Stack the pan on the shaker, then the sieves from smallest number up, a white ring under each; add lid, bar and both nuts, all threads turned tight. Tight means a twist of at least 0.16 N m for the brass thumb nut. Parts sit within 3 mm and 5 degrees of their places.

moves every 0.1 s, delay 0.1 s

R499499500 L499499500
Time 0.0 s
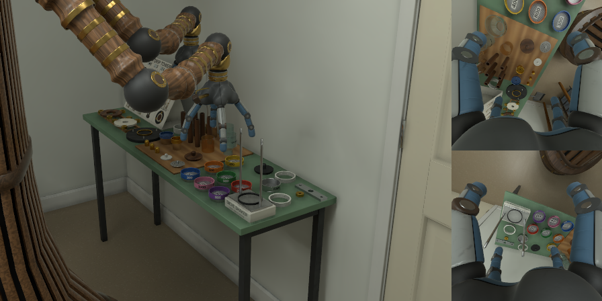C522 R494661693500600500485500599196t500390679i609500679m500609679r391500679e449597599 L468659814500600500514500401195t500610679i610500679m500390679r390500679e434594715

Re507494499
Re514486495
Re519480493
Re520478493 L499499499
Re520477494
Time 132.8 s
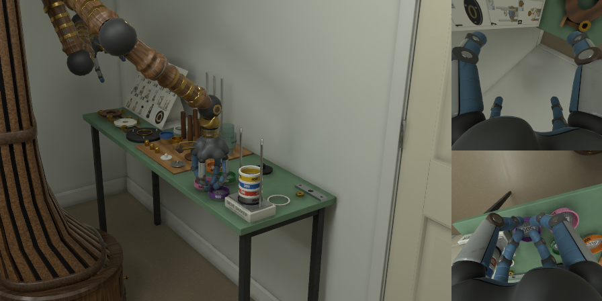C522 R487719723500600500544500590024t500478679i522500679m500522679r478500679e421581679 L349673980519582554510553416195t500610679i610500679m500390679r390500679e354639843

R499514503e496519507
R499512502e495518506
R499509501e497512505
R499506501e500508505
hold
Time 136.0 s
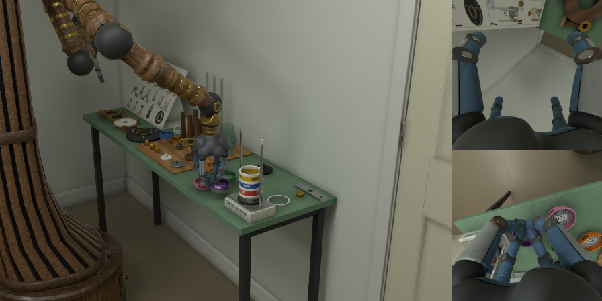C522 R487716724500600500545500589004t500486677i511497678m500509679r490500679e418583677 L349673980519582554510553416195t500610679i610500679m500390679r390500679e354639843

R499475497500499500500e501483492
R499467492500498499500e497477487
R499464486501496498500e492476484
R500463476502495497500e485474480
R501463469502494496500i479505487
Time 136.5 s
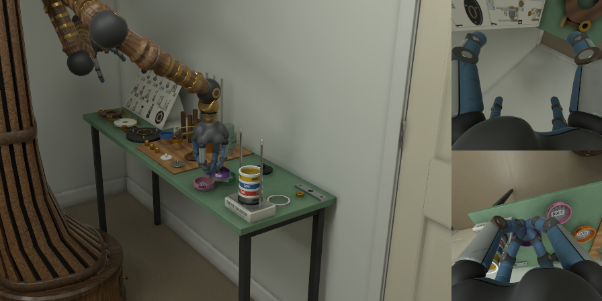C522 R487699717503600501540498591004t500486677i511497678m500509679r490500679e413570669 L349673980519582554510553416195t500610679i610500679m500390679r390500679e354639843

R504465465503492494500
R509468464504492493500
R516474467504492493500
R522480471503492493500e492492494
R528486477503493495500
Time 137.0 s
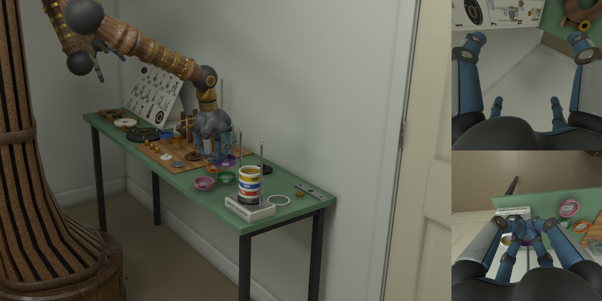C522 R495684699514599508525488596004t500486677i511497678m500509679r490500679e402560660 L349673980520582554510553416195t500610679i610500679m500390679r390500679e354639844

R531491483502495496500
R530498494501497497500
R527502502500498498500
R522504508500498499500
R517504509e520506513
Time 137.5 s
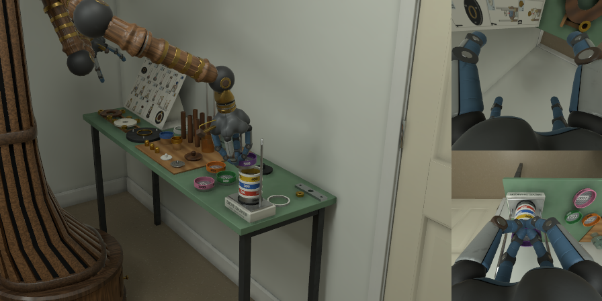C522 R511684695517598512518485597004t500486677i511497678m500509679r490500679e409565665 L349673980519582554510553416195t500610679i610500679m500390679r390500679e354639844

R509502506
hold
hold
Ri479506487
hold
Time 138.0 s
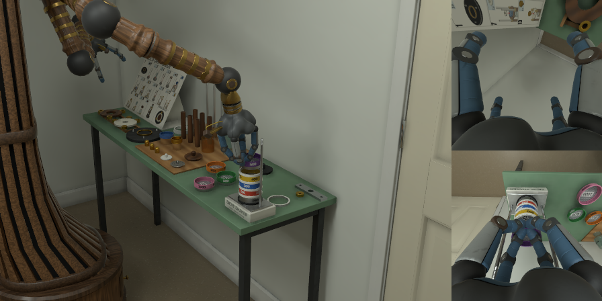C522 R514684697518598512518485597004t500486677i511497678m500509679r490500679e412565666 L349673980520582554510553416195t500610679i610500679m500390679r390500679e354639844

hold
R499499502
hold
hold
hold
R498503500
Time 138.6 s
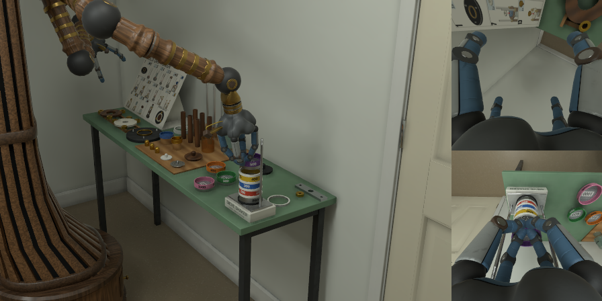C522 R514685697518598512518485597004t500486677i511498678m500510679r490500679e412565667 L349673980519582554510553416195t500610679i610500679m500390679r390500679e354639844

R499509500499500501500
R499511500
R499510501
R498508500
R498505500
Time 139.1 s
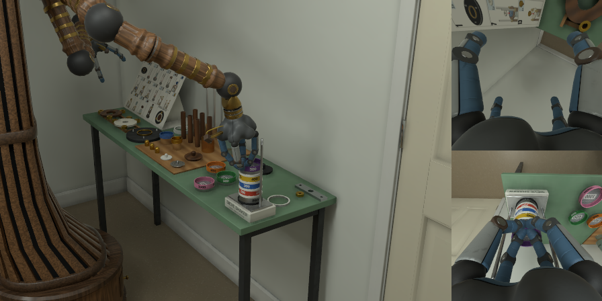C522 R514690697516598511518486597004t500486677i511498678m500510679r490500679e413569669 L349673980519582554510553416195t500610679i610500679m500390679r390500679e354639844

hold
R499499501
hold
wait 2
R499499500t500506497i489504494m500488493r512500493
Rt500499500i499500500m500499500r501500500
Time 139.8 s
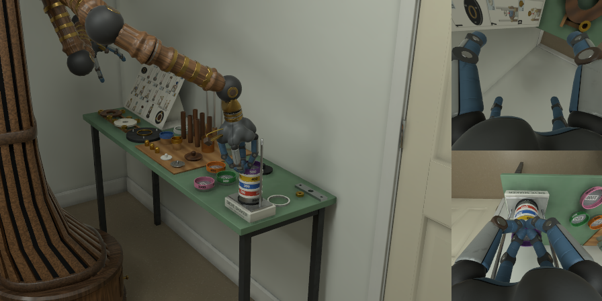C522 R514691697517598511518486597004t500486677i512498678m500510679r490500679e414570669 L349673980519582554510553416195t500610679i610500679m500390679r390500679e354639844

R498499501i501500500m500501500r499500500
Rt500499499i502500499m500501499r499500499
Rt500498500m500501499r499500499
R499499500t500497500i503501500m500502499r498500499
R499495500t500493501i507502501m501508500r492500500
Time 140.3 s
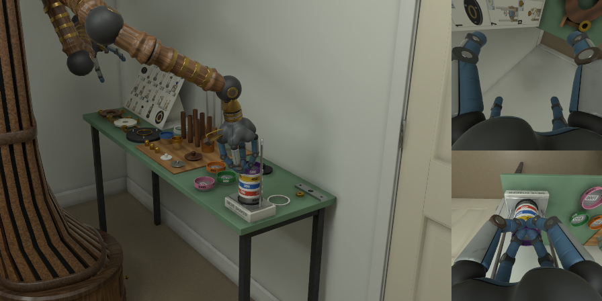C522 R514691697517598511518486597010t500483677i514497677m499513679r487500679e413570669 L349673980519582554510553416195t500610679i610500679m500390679r390500679e354639844

R499491501i508502501r492500500
R499488500t500498501i505502501
R497488500500500501500t500501501m500503500
R491488500r499500500e498490496
R486490500500499500500
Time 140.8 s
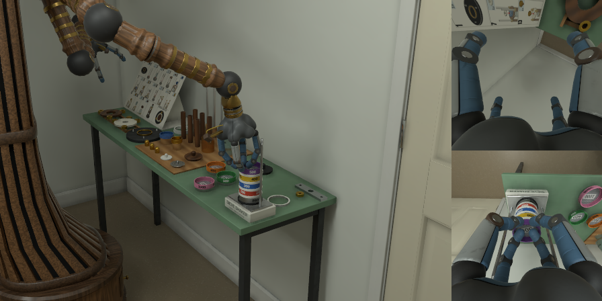C522 R513687697516598511518486597022t500479679i521500679m500520679r479500679e412566667 L349673980519582554510553416195t500610679i610500679m500390679r390500679e354639844

R480491503500498500500
R475492509500497500500t500498500i502500500m500503500r498500500
R471492517500495500500
R467493524500494501500m500502500e489490492
R464495532500493501500e493490494
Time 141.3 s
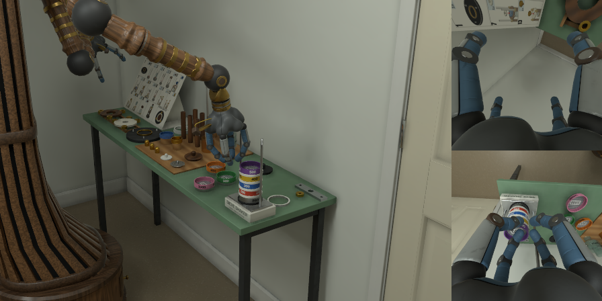C522 R501683702516598511512487598026t500477679i523500679m500523679r477500679e404561661 L349673980520582554510553416195t500610679i610500679m500390679r390500679e354639844

R463496538499492501500e495493496
R465497542499491501500e500496499
R468497543500490501500e505497502
R471499545500490502500
R474498547499491502500
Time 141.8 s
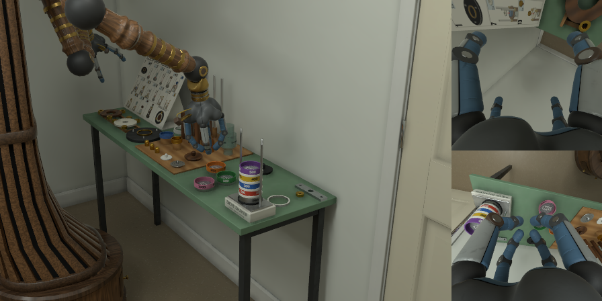C522 R482681724512598512496488599027t500477679i523500679m500523679r477500679e404558661 L349673980519582554510553416195t500610679i610500679m500390679r390500679e354639844

R476499549499490502500
R478499549499490501500
R481499551499490501500
R483499551499490501500e531507522
R485499552498490501500
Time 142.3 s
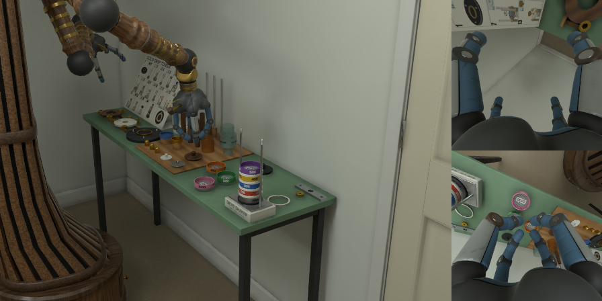C522 R471681751508599512478490597027t500477679i523500679m500523679r477500679e417561668 L349673980519582554510553416195t500610679i610500679m500390679r390500679e354639843

R486499552498490501500
R487499552499491501500
R488500552499491501500
R489500553498490501500
R490500553498490501500e535510543
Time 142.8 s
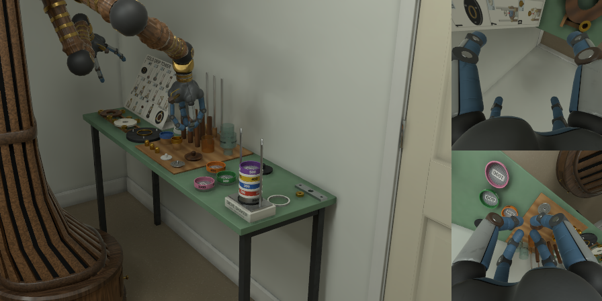C522 R465682780504599509460493592027t500477679i523500679m500523679r477500679e435568686 L349673980519582554510553416195t500610679i610500679m500390679r390500679e354639843

R491500553498491501500e533509545
R491501553499491501500e530509547
R491501553499490500500
R492501553498490500500
R492501553498490500500
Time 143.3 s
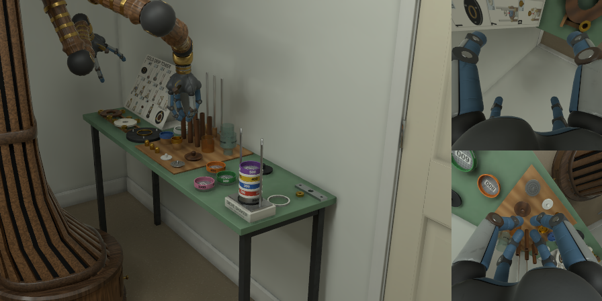C522 R461683809501600506444496583027t500477679i523500679m500523679r477500679e452573712 L349673980519582554510553416195t500610679i610500679m500390679r390500679e354638843

R493502553498491500500
R493503552498491500500e517506556
R494503553499490499500e514504557
R494503553499490499500
R494503553498491500500
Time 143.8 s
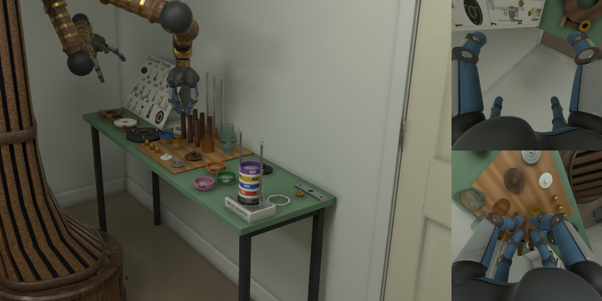C522 R459685838500600502430499571027t500477679i523500679m500523679r477500679e461576743 L349673980519582554510553416195t500610679i610500679m500390679r390500679e354639843

R494505552498491500500
R495506553499490499500e499504559
R495508552499490499500e496503560
R496509551498490499500
R496512550498489498500
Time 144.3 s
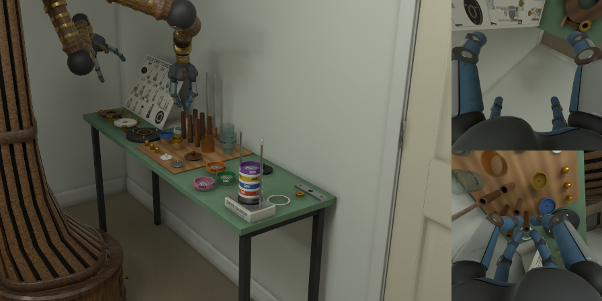C522 R457689867499600497418501557027t500477679i523500679m500523679r477500679e460579776 L349673981519582554510553416195t500610679i610500679m500390679r390500679e354639843

R497514550499489498500
R497519545499489499500e479510554
R498524537499489499500e477510549
R500531525499490498500e476514538
R500537513500491498500e477519527
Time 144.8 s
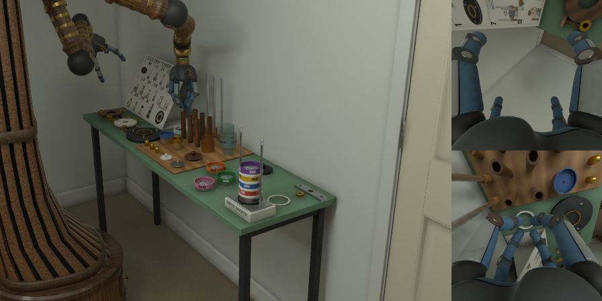C522 R456700892501600493408504538027t500477679i523500679m500523679r477500679e448585805 L349673981519582554510553416195t500610679i610500679m500390679r390500679e354639843

R501540501500493498500
R502539494501495498500
R502532493
R501524494501499499500
R500513497
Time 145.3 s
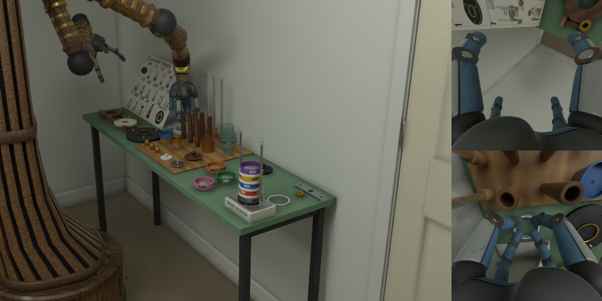C522 R456719893503600492404505529027t500477679i523500679m500523679r477500679e439595811 L349673981520582554510553416195t500610679i610500679m500390679r390500679e354638843

R500503498
hold
hold
hold
hold
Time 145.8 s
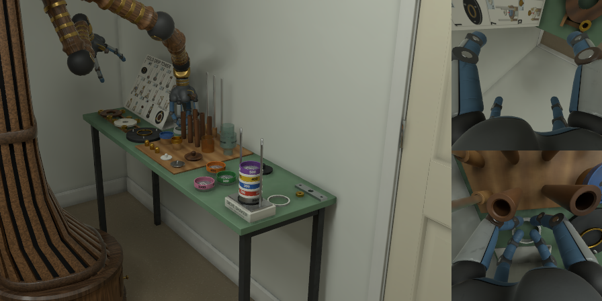C522 R456722893504600492404506529027t500477679i523500679m500523679r477500679e439596810 L349673981520582554510553416195t500610679i610500679m500390679r390500679e354638843

hold
R500500497
hold
hold
hold
R500505499499498499500
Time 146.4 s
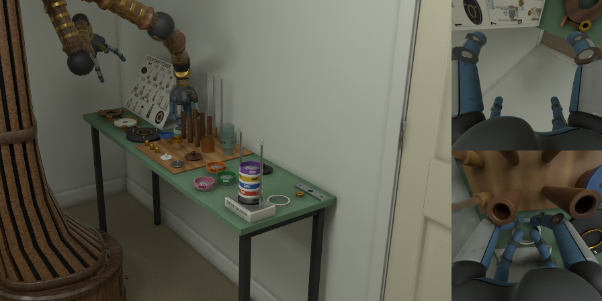C522 R457722892504600492404506529027t500477679i523500679m500523679r477500679e439596810 L349673981520582554510553416195t500610679i610500679m500390679r390500679e354638843

R500512498499497499500
R500514498499497500500
R500512499
R500509499500499499500
R499506498
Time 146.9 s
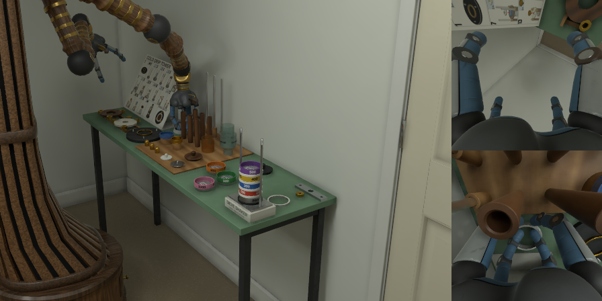C522 R457728892504599491403507525027t500477679i523500679m500523679r477500679e434600814 L349673981520582554510553416195t500610679i610500679m500390679r390500679e354638843

R500502498
R500501498
Rt500503500i497500500m500498500r502500500
Rt500505500i495500500m500496500r504500500
Rt500505500i495500500r504500500
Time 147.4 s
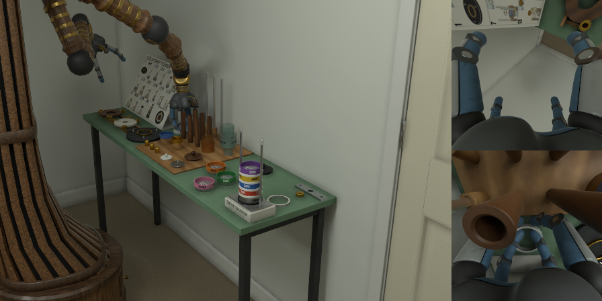C522 R457729892505599491403507524023t500479679i522500679m500522678r479500678e433600814 L349673981520582554510553416195t500610679i610500679m500390679r390500679e354638843

Rt500505500i495500500m500496501r504500501
Rt500505500i495500500m500496501r504500501
Rt500501500i494500500m500496501r504500501
Ri499500499m500495500r505500500
Rt500499499m500494500r506499500
